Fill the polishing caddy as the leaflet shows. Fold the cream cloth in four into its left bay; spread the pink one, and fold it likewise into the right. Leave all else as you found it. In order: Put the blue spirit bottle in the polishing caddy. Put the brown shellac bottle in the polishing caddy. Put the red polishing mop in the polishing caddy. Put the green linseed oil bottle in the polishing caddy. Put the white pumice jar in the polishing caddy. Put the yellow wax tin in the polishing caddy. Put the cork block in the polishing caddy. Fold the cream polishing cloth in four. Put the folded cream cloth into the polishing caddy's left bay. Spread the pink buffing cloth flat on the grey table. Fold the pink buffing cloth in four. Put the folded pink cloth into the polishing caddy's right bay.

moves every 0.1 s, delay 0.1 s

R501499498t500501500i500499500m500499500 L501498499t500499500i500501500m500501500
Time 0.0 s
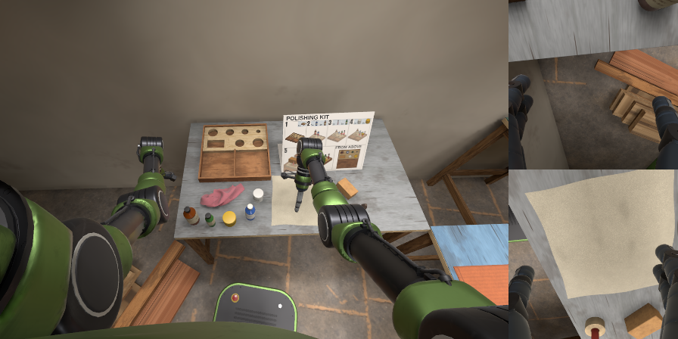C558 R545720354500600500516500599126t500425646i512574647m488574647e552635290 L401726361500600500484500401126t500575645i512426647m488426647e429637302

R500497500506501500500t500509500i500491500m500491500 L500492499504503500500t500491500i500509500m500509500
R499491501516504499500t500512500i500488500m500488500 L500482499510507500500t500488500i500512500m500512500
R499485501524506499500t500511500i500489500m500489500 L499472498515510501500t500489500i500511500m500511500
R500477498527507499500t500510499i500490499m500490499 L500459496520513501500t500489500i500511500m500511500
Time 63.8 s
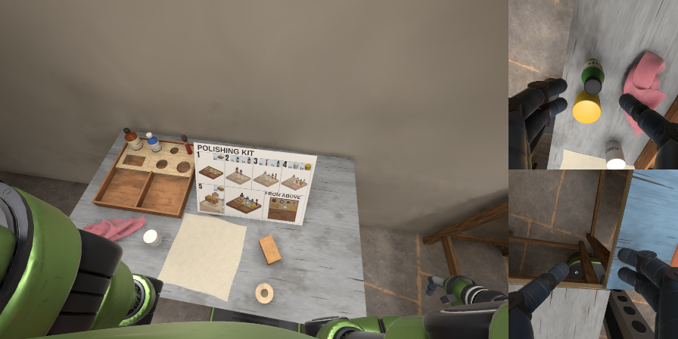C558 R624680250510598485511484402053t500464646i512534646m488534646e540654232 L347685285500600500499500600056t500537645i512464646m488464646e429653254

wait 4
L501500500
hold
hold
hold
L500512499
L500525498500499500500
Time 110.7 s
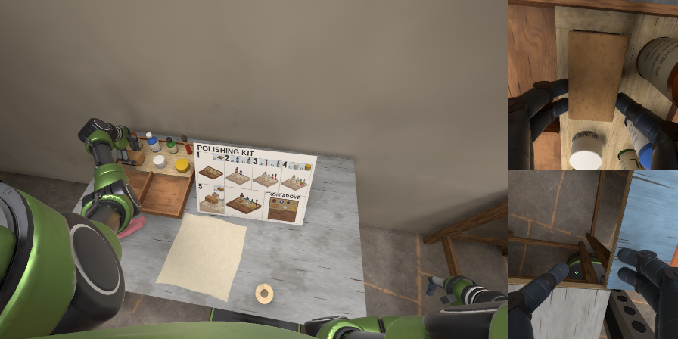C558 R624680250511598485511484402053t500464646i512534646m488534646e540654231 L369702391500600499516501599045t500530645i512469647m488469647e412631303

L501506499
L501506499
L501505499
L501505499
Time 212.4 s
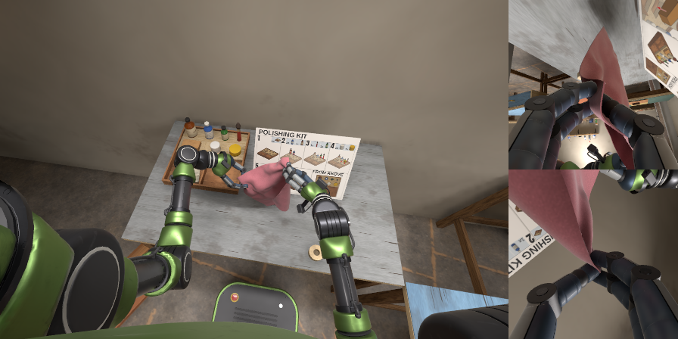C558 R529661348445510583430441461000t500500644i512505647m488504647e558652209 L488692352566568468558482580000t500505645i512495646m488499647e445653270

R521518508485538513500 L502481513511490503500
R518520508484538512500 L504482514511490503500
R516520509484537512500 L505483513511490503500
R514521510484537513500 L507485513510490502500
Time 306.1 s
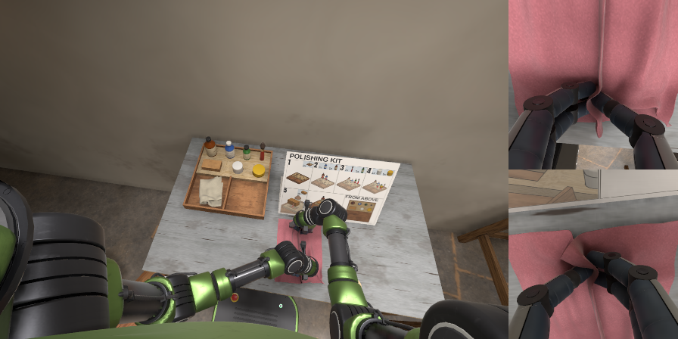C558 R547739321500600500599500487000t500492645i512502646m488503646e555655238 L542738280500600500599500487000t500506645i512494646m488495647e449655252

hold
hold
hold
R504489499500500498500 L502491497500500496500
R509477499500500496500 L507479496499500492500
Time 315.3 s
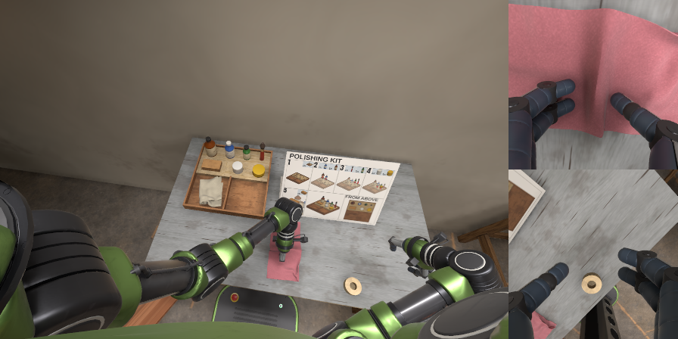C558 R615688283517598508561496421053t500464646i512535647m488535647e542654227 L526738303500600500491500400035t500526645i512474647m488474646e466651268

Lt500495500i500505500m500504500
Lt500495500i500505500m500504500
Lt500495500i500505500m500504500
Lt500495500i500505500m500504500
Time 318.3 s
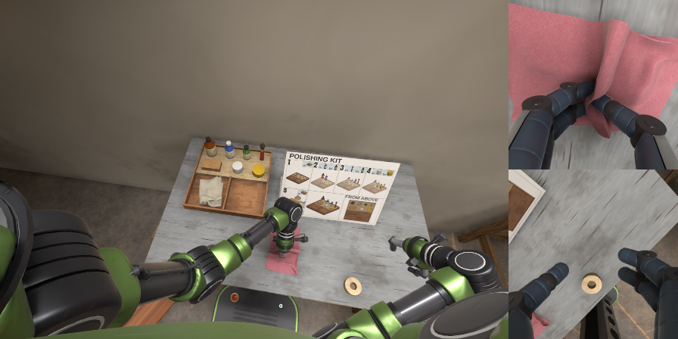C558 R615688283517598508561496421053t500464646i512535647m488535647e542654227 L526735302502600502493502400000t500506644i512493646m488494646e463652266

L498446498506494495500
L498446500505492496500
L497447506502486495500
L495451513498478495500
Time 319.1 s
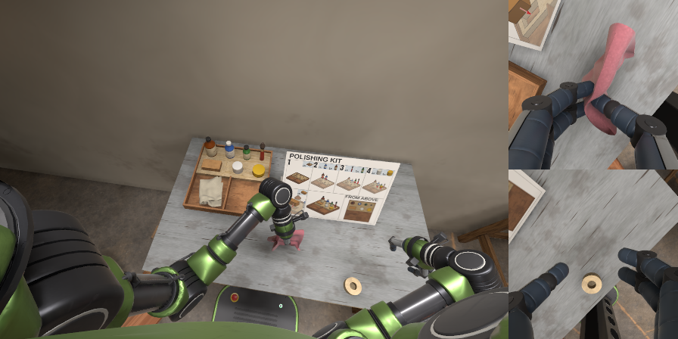C558 R615688283517598508561496421053t500464646i512535647m488535647e542654227 L524702309511599507532503405000t500506644i512493646m488494646e453654259

L486484537490466496500
L484489543491466497500
L481494550491466497500
L479496555492465497500
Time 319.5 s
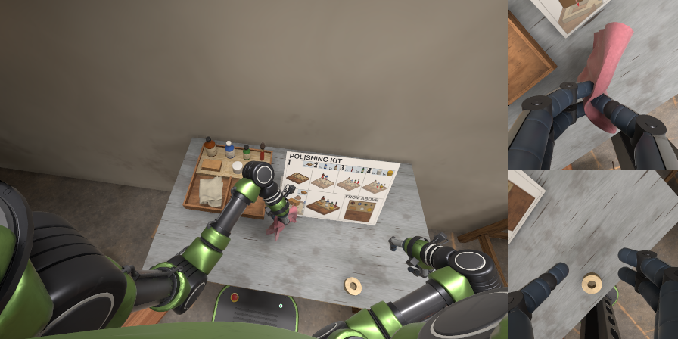C558 R616688283517598508561496421053t500464646i512535647m488535647e542654227 L519696321514599499567490427000t500505644i512493646m488494646e453654263

L478498557493465497500
L478500557494465497500
L478506550495469497500
L478512541496475496500
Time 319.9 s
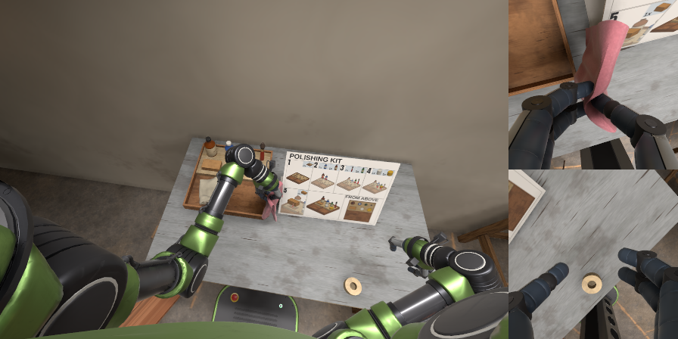C558 R616688283517598508561496421053t500464646i512535647m488535647e542654227 L512695341519598496591481463000t500505644i512493646m488494646e454652270

L481518526497485496500
L485520514498493496500
L490515505
hold
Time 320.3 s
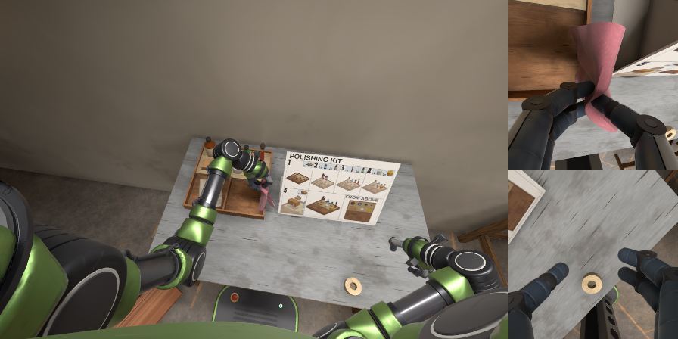C558 R616688283517598508561496421053t500464646i512535647m488535647e542654227 L506700352524597496596475485000t500505644i512493646m488494646e452651274

hold
hold
hold
L500500499
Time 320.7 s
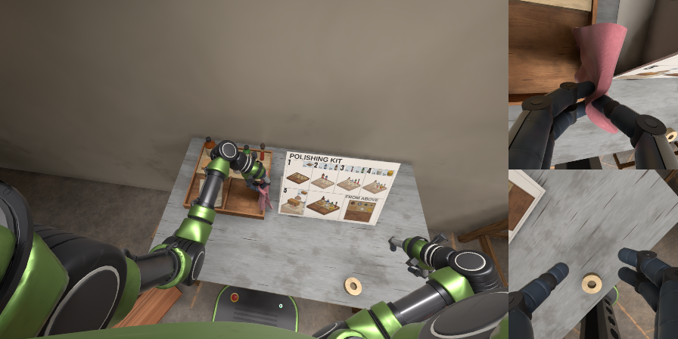C558 R616688283517598508561496421053t500464646i512535647m488535647e542654227 L505702353525597496596475486000t500505644i512493646m488494646e452651274

hold
hold
hold
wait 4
L496509500500499498500
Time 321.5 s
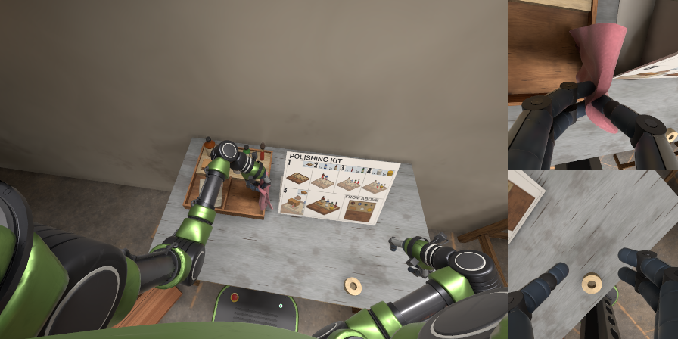C558 R616688283517598508561496421053t500464646i512535647m488535647e542654227 L505702353525597496596475485000t500505644i512493646m488494646e452651274

L493518500500499496500
L488526501500500494500
L485528501500500494500
L480528502500500495500
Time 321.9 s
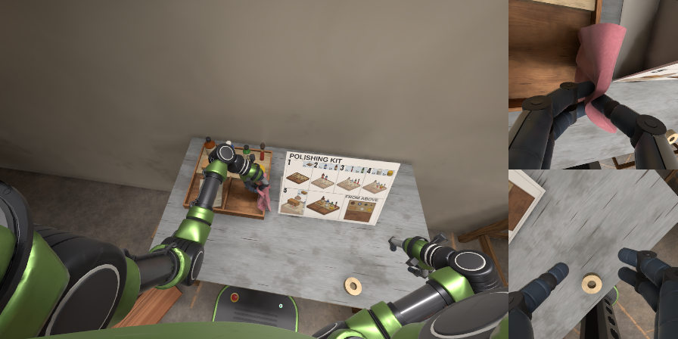C558 R616688283517598508561496421053t500464646i512535647m488535647e542654227 L503707353529596496595471486000t500505644i512493646m488494646e451652274

L477527502500500496500
L475525503500500497500
L475525503500500497500
L475524503500500497500
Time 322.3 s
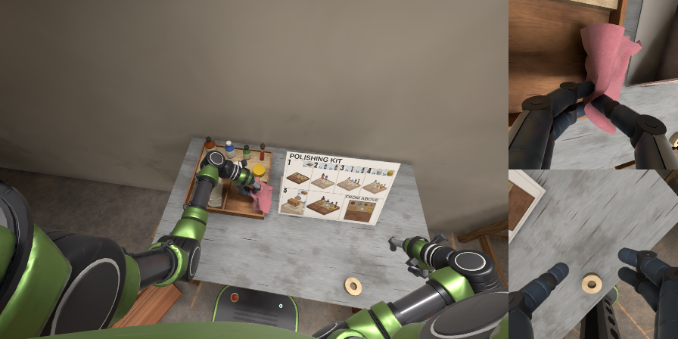C558 R616688283517598508561496421053t500464646i512535647m488535647e542654227 L496717354534594495593466486000t500505644i512493646m488494646e449651276

L475523503
L475522503
L475521503500500499500
L477519502
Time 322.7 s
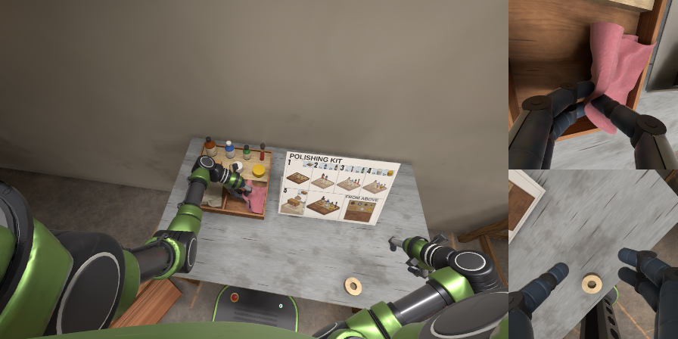C558 R616688283517598508561496421053t500464646i512535647m488535647e542654227 L487726356537593495592463486000t500505644i512493646m488494646e447650280

L480516502
L487510501
hold
hold
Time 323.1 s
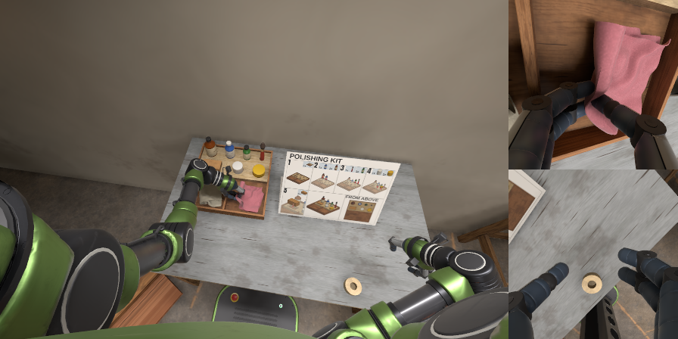C558 R616688283517598508561496421053t500464646i512535647m488535647e542654227 L480732357538592495591462486000t500505644i512493646m488494646e445648285

L499499499
hold
hold
L500499499500500503500t500470480i500525486m500524486
L501497499501500507500t500480487i500517491m500516491
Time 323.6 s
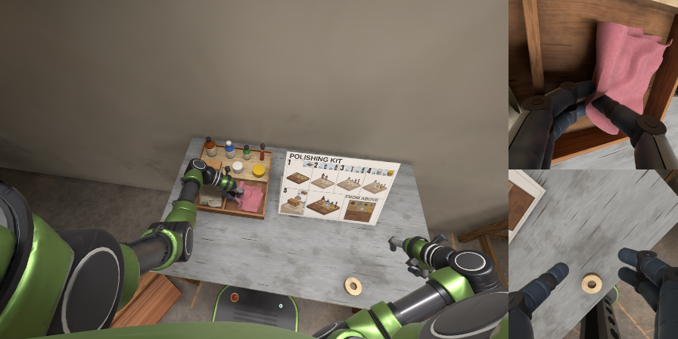C558 R616688283517598508561496421053t500464646i512535647m488535647e542654227 L479732357537593495592462486000t500505644i512493646m488494646e445648285

L500496499501500510500t500499497i500500497m500500497
L498495500502499512500t500514501i500488500m500488500
L497496500502499513500t500516502i500486501m500486501
L495495500502500514500t500518503i500486502m500485502
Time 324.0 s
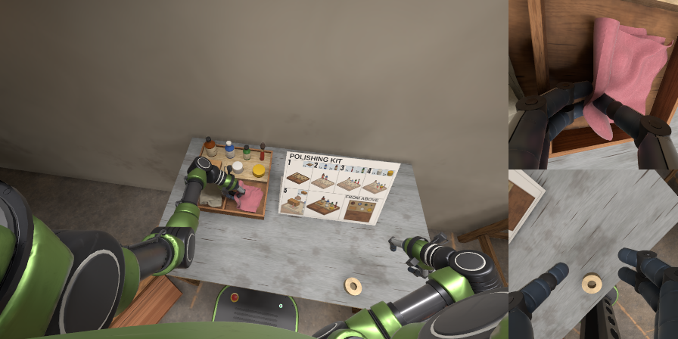C558 R616688283517598508561496421053t500464646i512535647m488535647e542654227 L479731357526597496596474486006t500511644i512488645m488489645e446649282

L494494500501500512500t500507501i500494501m500493501
L492493500501500510500
L492491500501500506500t500498500
L493489500m500501500
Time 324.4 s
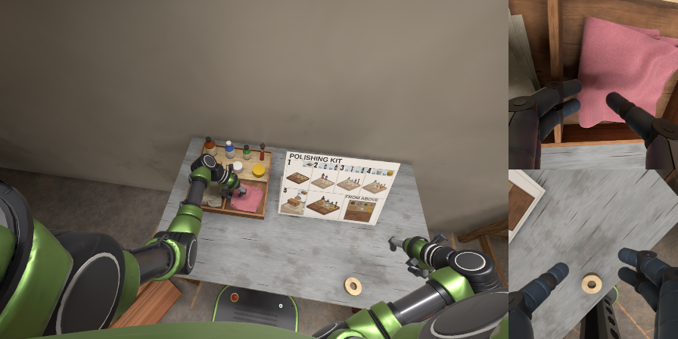C558 R616688283517598508561496421053t500464646i512535647m488535647e542654227 L476729357512599498598488486026t500522646i512480647m488479647e447650279

L494484500
L496479500500500499500
L499475499499500495500
L502473499498500490500
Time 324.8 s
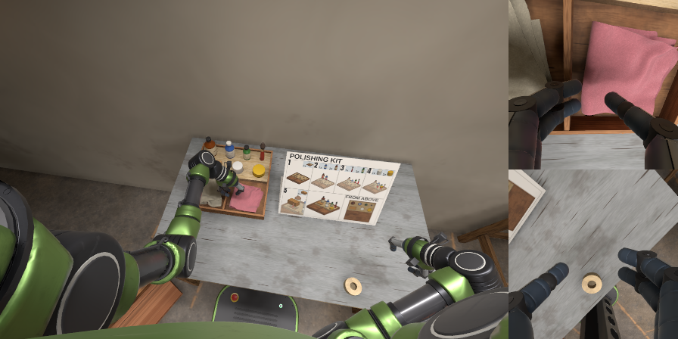C558 R616688283517598508561496421053t500464646i512535647m488535647e542654227 L475724358511599498598489486024t500521646i512480647m488480646e447651277

L504477499498500488500
L505483499498500489500
L504490499
hold
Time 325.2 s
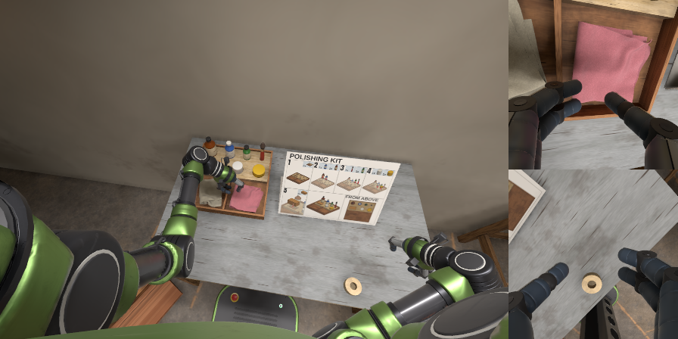C558 R616688283517598508561496421053t500464646i512535647m488535647e542654227 L477716357524597496596476486024t500521646i512480647m488480646e446651277

L500498499500500499500
hold
hold
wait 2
L499488498t500508500i500492500m500492500
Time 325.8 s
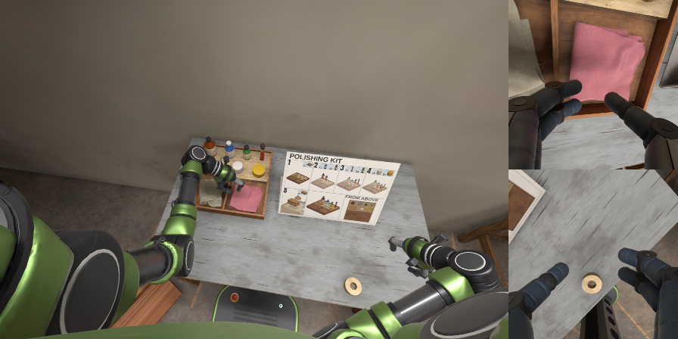C558 R616688283517598508561496421053t500464646i512535647m488535647e542654227 L477716357525597496596474486024t500521646i512480647m488480646e446651277

L497476496500499501500t500504500i500496500m500496500
L488463489501496502500t500511500i500489500m500489500
L478457480502493504500t500516500i500484500m500483500
L467459469503490505500t500520500i500480500m500479500
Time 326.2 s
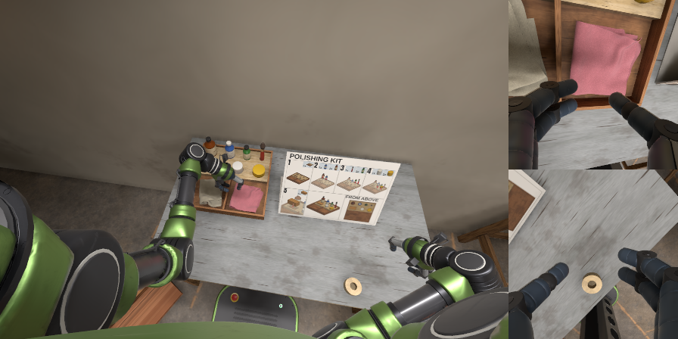C558 R616688283517598508561496421053t500464646i512535647m488535647e542654226 L475709356524597497596475487036t500527646i512474647m488474647e446652274

L459464462504488507500
L454469459504486508500
L453471459504486508500m500497500
L454473460504486508500
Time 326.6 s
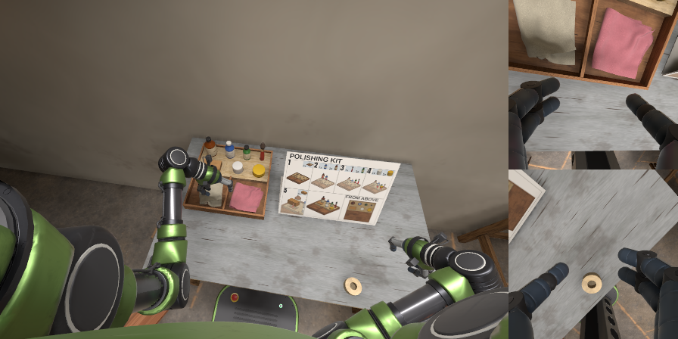C558 R616688283517598508561496421053t500464646i512535647m488535647e542654227 L462695345517598504599483500074t500546646i512455647m488455647e445655258

L458475462504487508500
L466480469503489507500
L475485477502492505500
L485491487
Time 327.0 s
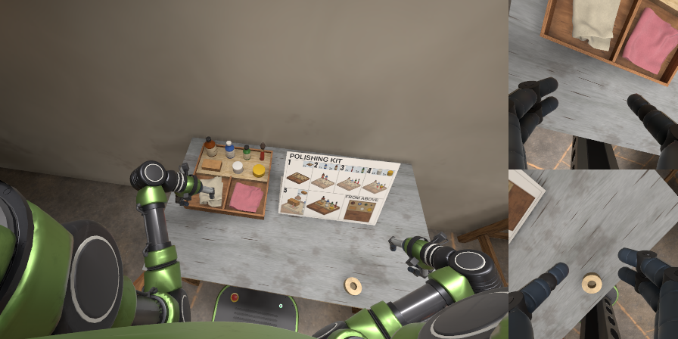C558 R616688283517598508561496421053t500464646i512535647m488535647e542654227 L447687333507599511598491515075t500546646i512454647m488454647e448654243

L493496494
hold
L499500499
hold
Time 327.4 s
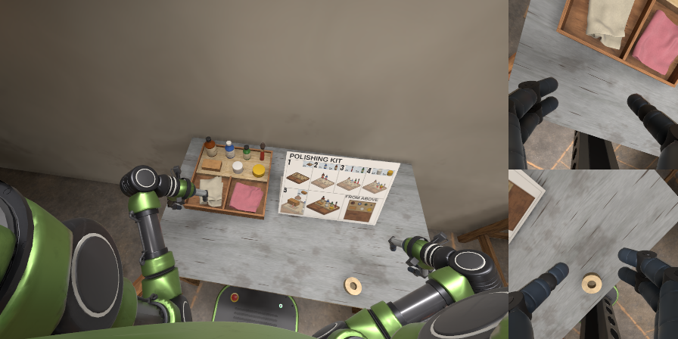C558 R616688283517598508561496421053t500464646i512535647m488535647e542654227 L444684330505599512598493518075t500546646i512454647m488454647e449654241

hold
hold
hold
hold
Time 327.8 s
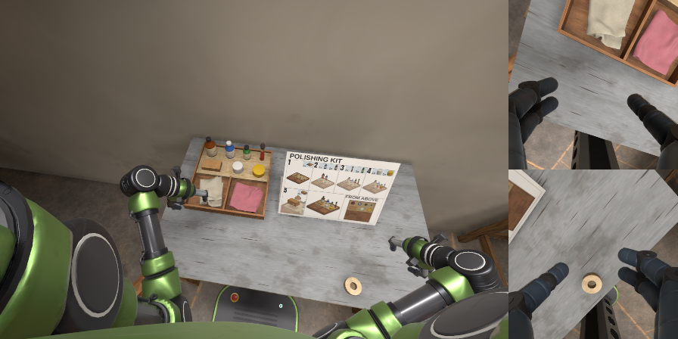C558 R616688283517598508561496421053t500464646i512535647m488535647e542654227 L443685329505599512598493518075t500546646i512454647m488454647e449654241

hold
hold
hold
hold
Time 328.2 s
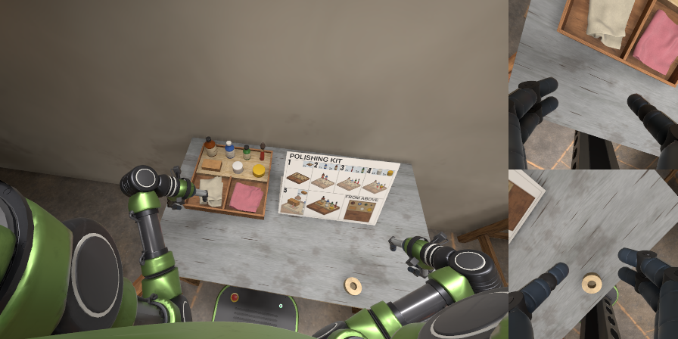C558 R616688283517598508561496421053t500464646i512535647m488535647e542654227 L443685329505599512598493518075t500546646i512454647m488454647e449654241

done
